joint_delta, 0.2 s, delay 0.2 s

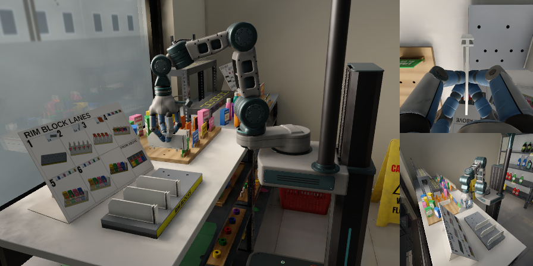R joints -28 2 1 113 1 66 -18, 492 213 1024, 0 0 -100, 72 69 0, 3, tips 0 -10 156, 12 0 156, 0 12 157, -11 0 157. Torso joints 595. Base. Camera 5 1202 1395, 32 -89 -31, -94 -33 -4

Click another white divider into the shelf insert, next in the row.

R408475542497493462622497t500525482i463500470m500462469r537500468 B500500500
